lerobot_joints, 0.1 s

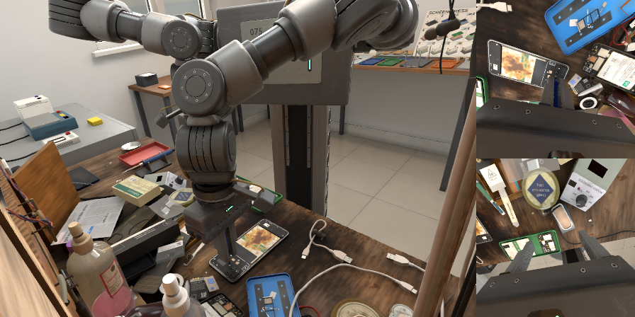R joints 109 19 -107 136 -70 5 49, 370 -140 92, 0 0 -100, -41 -91 0, 88. L joints 104 -8 -127 66 -59 28 59, 594 15 45, 0 1 -100, 95 -31 0, 8. Torso joints 618. Base. Camera 912 215 425, -80 -39 -47, -38 92 -11
{"right_j1.pos": 108.8, "right_j2.pos": 19.3, "right_j3.pos": -106.8, "right_j4.pos": 135.6, "right_j5.pos": -70.1, "right_j6.pos": 5.2, "right_j7.pos": 48.6, "right_grip.pos": 80, "left_j1.pos": 103.8, "left_j2.pos": -8.2, "left_j3.pos": -126.7, "left_j4.pos": 65.8, "left_j5.pos": -59.2, "left_j6.pos": 27.8, "left_j7.pos": 58.9, "left_grip.pos": 8, "t1.pos": 618.1, "forward.pos": 0.0, "left.pos": 0.0, "turn_left.pos": 0.0}

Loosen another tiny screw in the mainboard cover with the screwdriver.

{"right_j1.pos": 108.9, "right_j2.pos": 19.4, "right_j3.pos": -106.8, "right_j4.pos": 135.7, "right_j5.pos": -70.1, "right_j6.pos": 5.2, "right_j7.pos": 48.7, "right_grip.pos": 80, "left_j1.pos": 104.8, "left_j2.pos": -8.6, "left_j3.pos": -128.5, "left_j4.pos": 66.8, "left_j5.pos": -57.0, "left_j6.pos": 28.6, "left_j7.pos": 31.1, "left_grip.pos": 0, "t1.pos": 617.4, "forward.pos": 0.0, "left.pos": 0.0, "turn_left.pos": 0.0}
